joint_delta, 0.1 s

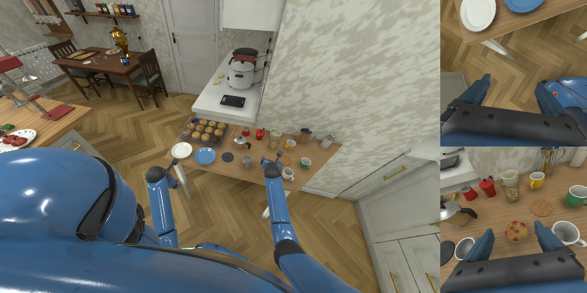R joints -17 16 77 -20 -44 -154, 690 -81 120, 79 0 -61, 0 -100 0, 85. L joints 38 -14 126 5 -91 122, 359 409 133, 35 15 -93, -31 -91 -26, 94. Torso joints 801. Base. Camera 102 28 872, 60 23 -77, 36 -93 0

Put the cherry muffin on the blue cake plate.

R501503487496513506500 L500500500500500500500
